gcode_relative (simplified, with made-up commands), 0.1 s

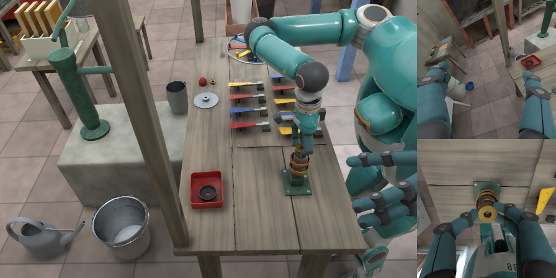R 355 -17 982, -2 1 -100, -23 -97 0, 24, tips 0 -21 145, 12 20 147, -12 20 147. L 462 301 1268, 84 -33 -42, -50 -77 -39, 126, tips 0 75 145, 12 -74 147, -12 -74 147. Camera 715 518 1657, -13 -69 -71, -96 27 -9

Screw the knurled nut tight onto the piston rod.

T1 G91 G1 X0.0 Y0.0 Z-1.8 A0.0 B0.0 C0.0 S9.4
